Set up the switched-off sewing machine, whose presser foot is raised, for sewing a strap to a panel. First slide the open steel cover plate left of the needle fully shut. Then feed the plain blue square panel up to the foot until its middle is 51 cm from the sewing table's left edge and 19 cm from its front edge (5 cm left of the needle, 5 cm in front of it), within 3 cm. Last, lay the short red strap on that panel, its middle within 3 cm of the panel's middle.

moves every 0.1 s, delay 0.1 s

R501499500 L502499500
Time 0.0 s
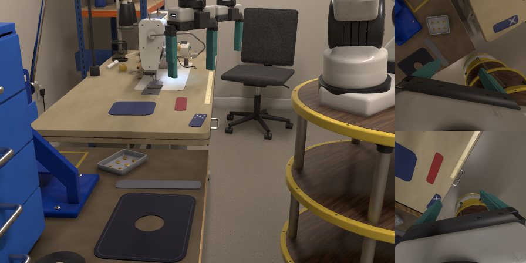C522 R522575619500600500575500566110e595463595 L495567510500600500575500566110e554463454

L501498500
L500496500500500501500
L498492501501500502500
L496487503501500504500e507492506
L493482504501501505500e511488510
L492477505501501506500e513487512
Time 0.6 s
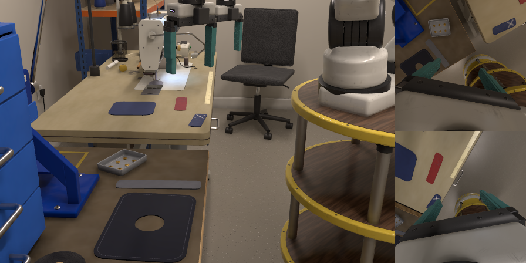C522 R522575619500600500575500566110e594463595 L494564511497600501575502566110e556462455

R502499500 L491473507501501507500e515486513
L490470510501502508500e516484517
L489468513501503508500e517482522
L488467516501504509500e517481526
L488467520500504509500e517481530
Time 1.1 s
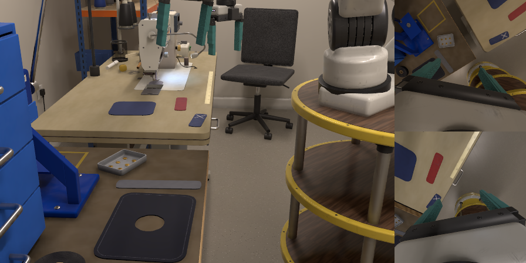C522 R522575619500600500575500566110e595463595 L488549516484599503577510563110e565453463

L489469525499505509500e515481535
L489472530499507509500e512482539
L489478534498508508500e508484543
L488484538498508507500e503487546
L489491542498509505500e498490548
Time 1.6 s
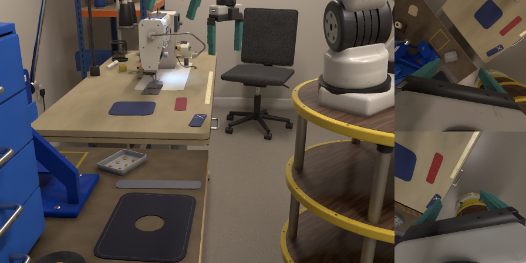C522 R522575619500600500575500566110e594463595 L480533531468595504581524554110e574443482

L489500545498510503500e492494548
L489510547499510502500e485498547
L489518549500510501500e480502544
L490525548501510499500e475506541
L491532546502510498500e470510536
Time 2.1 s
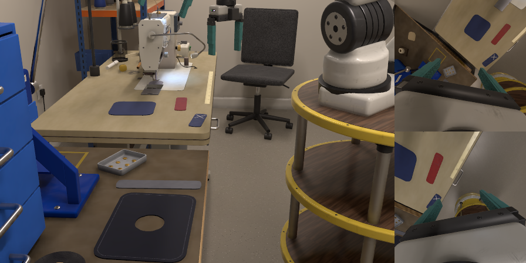C522 R522575619500600500575500566110e595463595 L474536556465593508588530538110e568441508

L492537544504510497500e466513531
L494541541505508495500e463517526
L496542538506507494500e461519521
L497541535508506494500e461521515
L497538532509505494500e461523509
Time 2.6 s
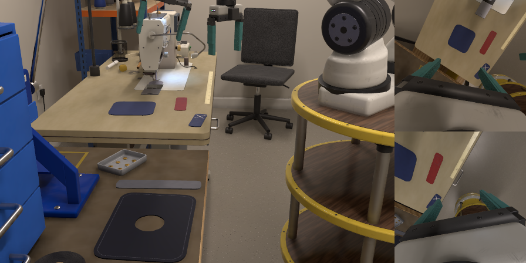C522 R522575619500600500575500566110e595462594 L469557581475595519595520524110e550449524

L498535529510503495500e462524504
L498531526510502495500e465524500
L498527523510501495500e467524497
L498522520510500496500e470523494
L498517517509499496500e474521493
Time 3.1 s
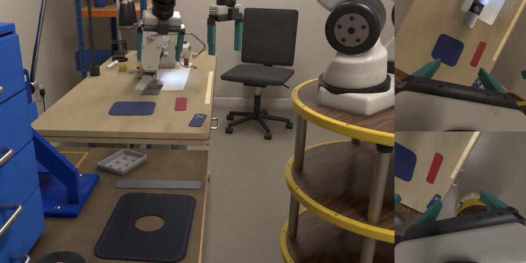C522 R522575619500600500575500566110e595462594 L467577596487593536598506521110e530461526

L498513514508499497500
L497509511507499498500
L498506508506499498500
L499505506505499498500
L499502504
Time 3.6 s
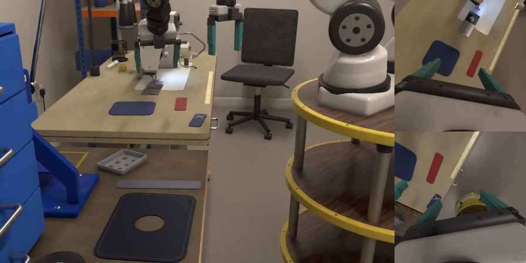C522 R522575619500600500575500566110e595462594 L465584604492587548597496523110e520470522

L500500502502500500500
L501499500501500500500
hold
hold
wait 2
L502498500
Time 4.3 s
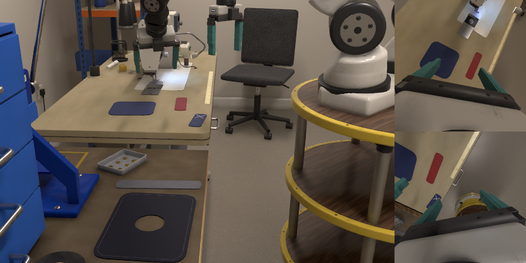C522 R522575619500600500575500566110e595462594 L465585605493586550597495523110e518472521

L503498500
hold
hold
hold
R504500502 L498500510501501501460
R507500505 L495502521503503502460
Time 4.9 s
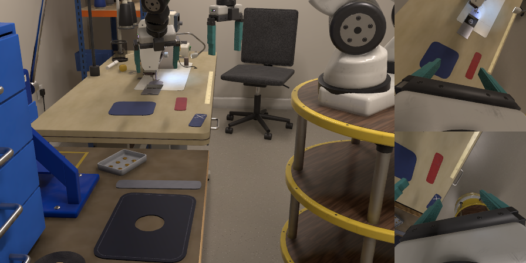C522 R522575619500600500575500566110e595462594 L465585605493586550597495523110e518471521

R511499509 L491505532505505502460
R514499512 L488507539506505503500
R517499514 L488509544507506503460
R519499515 L488510545507506503460
R518499514 L489514543507505503467
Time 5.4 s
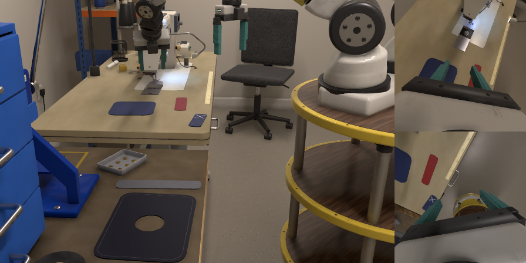C522 R528575624500600500575500566110e598461597 L459589623495581558599497514053e510483527

R516499513 L491519540506504503500
R512499510 L493523536505503502500
R509500507 L495526532503502502500
L497529527502501502500
R502499500 L499529523
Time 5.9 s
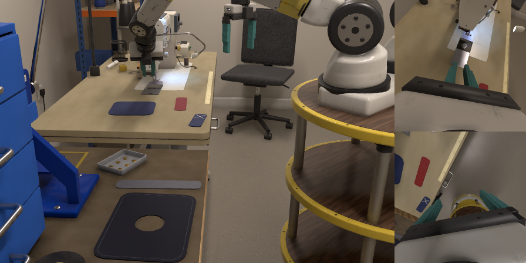C522 R535575630500600500575500566110e603459599 L454600644497575566600499506020e503504539

L500524516
L501516511
L500507505
L501501501
hold
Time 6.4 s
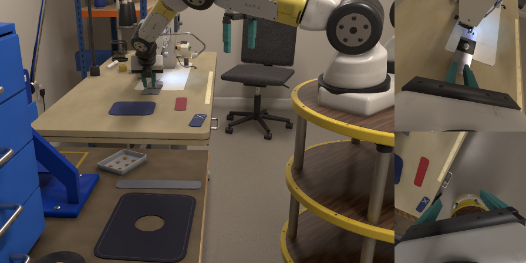C522 R535575630500600500575500566110e603459599 L453612653496575566600500505020e502516546

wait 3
R502499500
hold
hold
R502499499
hold
R501499500
L502503502
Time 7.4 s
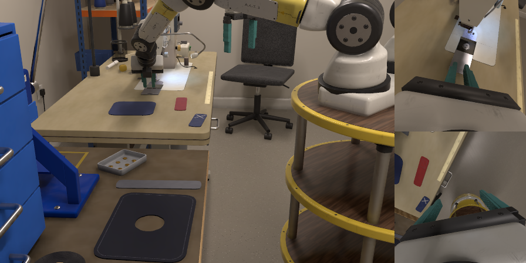C522 R535575630500600500575500566110e603459599 L453612653496575566600500505020e502516546

L502510505
L501515506
L501516507
L502512507
L502506508
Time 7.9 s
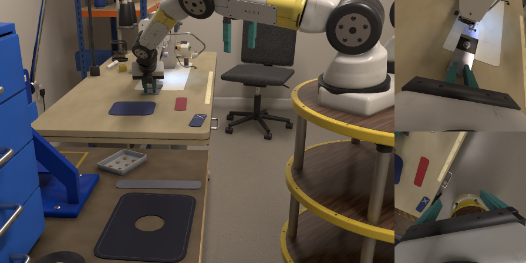C522 R535575630500600500575500566110e603459599 L454618656496575567600500505020e502522549

L502506511500500500500
L502506516
L503506519
L503506520
L503506521
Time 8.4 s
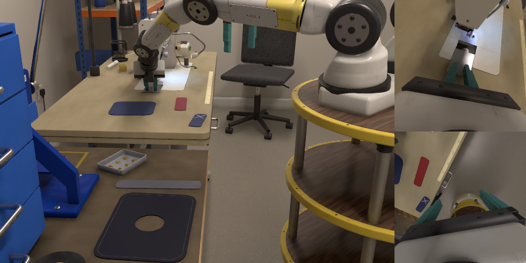C522 R535575630500600500575500566110e603459599 L454618664497574567600500505020e505527556

L503506520
L503505518
L503503515
L503503511
L501499500
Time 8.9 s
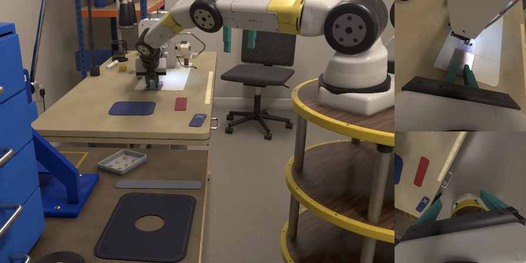C522 R535575630500600500575500566110e603459599 L455618672496574567600500505020e510533564

hold
hold
hold
hold
L501489496
L501479491
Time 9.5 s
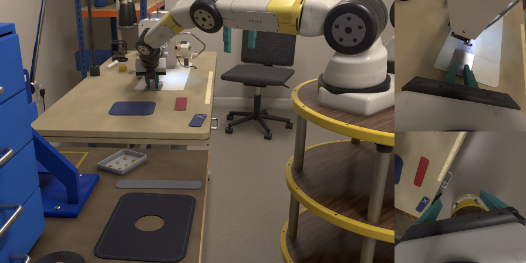C522 R535575630500600500575500566110e603459599 L455618673496574567600500505020e510534565

L499473482
L497476473499500500500
L495484463497499500500
L494494456496498499500
L493499452496498499500
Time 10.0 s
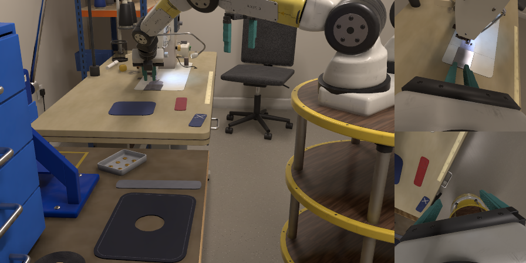C522 R535575630500600500575500566110e603459599 L453608661495576565600501506020e506517554

L493501451496499499500
L493501451496499500500
L493501451496499500500
L493501451496499499500
L492502452496498499500
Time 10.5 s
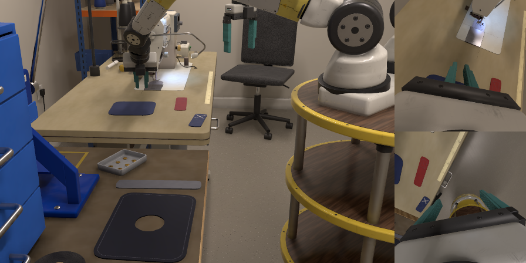C522 R535575630500600500575500566110e603459599 L448608634494580560600501510020e502506537

L493504456
L495505461498500500500
L496505470
L498504480
L500503490
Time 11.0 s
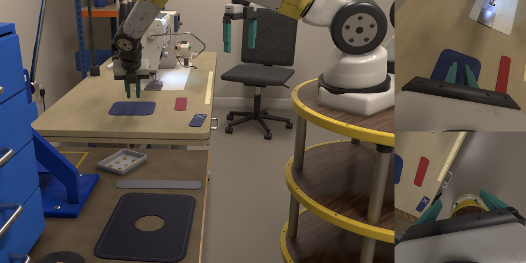C522 R535575630500600500575500566110e603459599 L444611612493583556599500511020e500503524

L501500497
hold
hold
L501506505
L501513510
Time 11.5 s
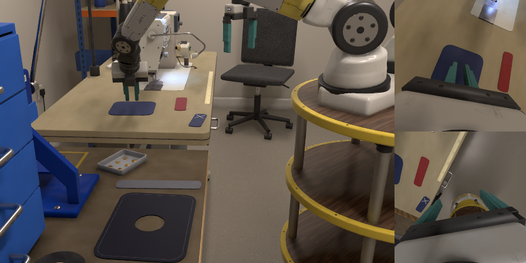C522 R535575630500600500575500566110e603459599 L443612609493583556599500511020e499503522

L501516512500501500500
L501514513
L504508520501501500500
L508502528502501500500
L511502532502501500500
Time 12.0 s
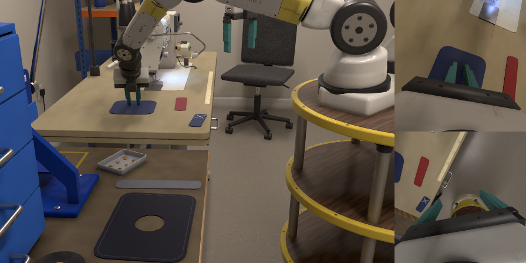C522 R535575630500600500575500566110e603459599 L444618618495582557600500510020e498510528

L512502533
L512502533502500501500
L512501533502501501500
L513501532502501500500
L513501533
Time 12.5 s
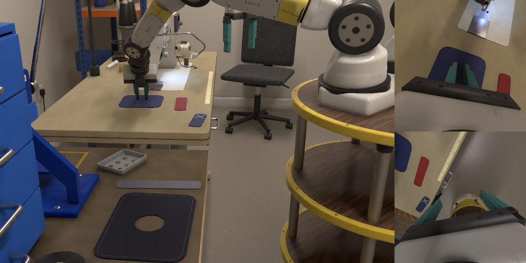C522 R535575630500600500575500566110e603459599 L449618636495580560600500508020e500514538

L512501532501500500500
L512501531502501500500
L513501530502501500500
L513501530502501500500
L513501531
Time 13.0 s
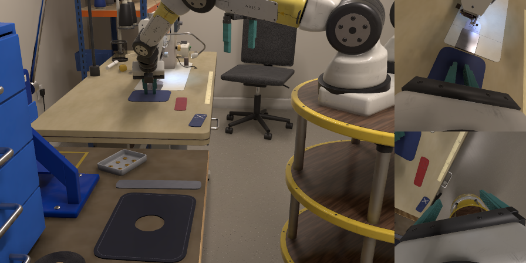C522 R535575630500600500575500566110e603459599 L455618653496578562600500507020e503518550

L513500530502500501500
L514499530502500501500
L513500529502501500500
L513500529502501500500
L513501528
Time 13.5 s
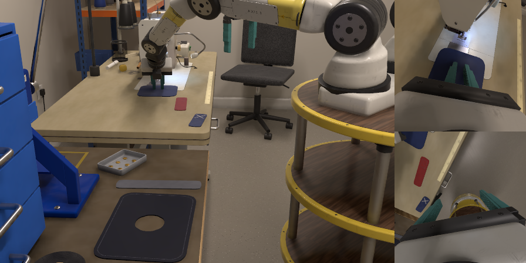C522 R535575630500600500575500566110e603459599 L461618670497576565600500506020e508524561

L514502528501500501500
L513502527502500501500
L512501523
L510501518501501500500
L507502510
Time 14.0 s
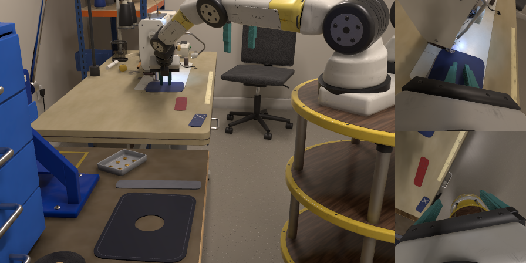C522 R535575630500600500575500566110e603459599 L467618684496574567600500505020e515531571

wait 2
L502502499
hold
L502500499500500500540
L502491496500500500540
L502481491499500500540
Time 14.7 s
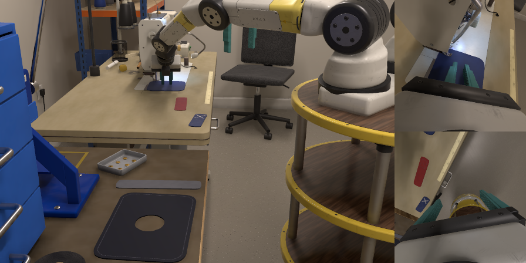C522 R535575630500600500575500566110e603459599 L468618686497574567600500505020e516533573

L503474481499500500540
L507475471499501500523
L511484460
L514494454498502499500
L514499451497502499500
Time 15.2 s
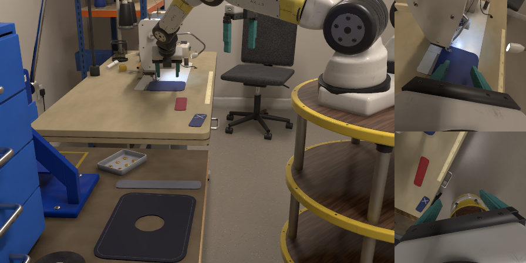C522 R535575630500600500575500566110e603459599 L470608673497575566600501504062e511513561

L515500451497502500500
L515500451497502500500
L515501450497502499500
L515501451497502499500
L515502452
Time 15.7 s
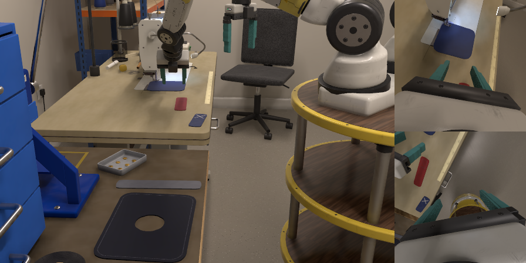C522 R535575630500600500575500566110e603459599 L478608646499578563600500501062e506498541

L514504455498502500500
L512506459
L509505469
L506505479
L504503490
